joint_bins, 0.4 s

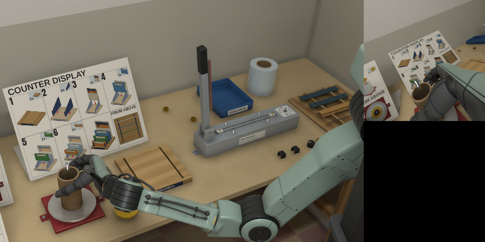R joints -86 28 81 -51 -67 124, 293 726 123, 22 83 -52, 97 -26 0, 95, tips 20 -4 149, 27 111 150, 5 110 150, -16 110 145. Torso joints 574. Camera -740 520 1101, 80 -8 -60, -7 -100 4

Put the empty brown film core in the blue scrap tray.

128 128 125 127 130 130 184 128 135 129 128 125 128 128 126 128 128 128 128 128
